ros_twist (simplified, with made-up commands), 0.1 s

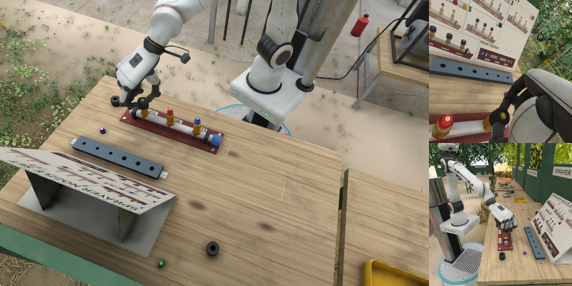R 612 -184 90, 0 1 -100, 98 -22 0, 14, tips 24 41 154, 25 90 156, 9 64 89, -14 61 79, -31 59 72. Camera 946 340 767, -47 -29 -83, -64 76 9

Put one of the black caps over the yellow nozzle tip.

twist: {linear: {x: -0.003, y: 0.000, z: 0.001}, angular: {x: -0.02, y: 0.03, z: -0.73}}
gripper: {position: 0.000}
thumb: {thumb_x: 0.000, thumb_y: 0.000, thumb_z: 0.000}
index: {index_x: 0.000, index_y: 0.000, index_z: 0.000}
middle: {middle_x: 0.000, middle_y: 0.000, middle_z: 0.000}
ring: {ring_x: 0.000, ring_y: 0.000, ring_z: 0.000}
little: {little_x: 0.000, little_y: 0.000, little_z: 0.000}
